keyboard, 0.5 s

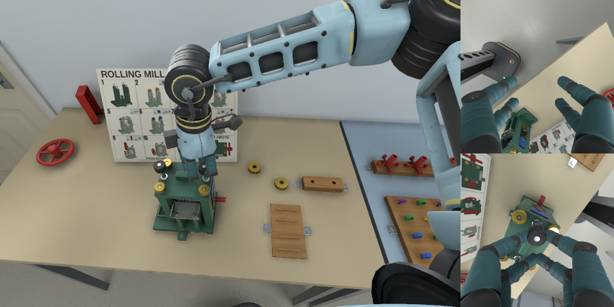R -72 404 278, -8 100 -4, 39 0 -92, 17, tips 19 -17 129, 19 16 130, -19 4 126, -19 -5 126. L -460 357 84, 1 100 0, -72 1 70, 56, tips 19 36 131, 19 -36 131, -19 -36 131, -19 36 131. Base. Camera 1485, 0 78 62, 100 0 0

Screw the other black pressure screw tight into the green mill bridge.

R> d6 f1 w17 e62 x15
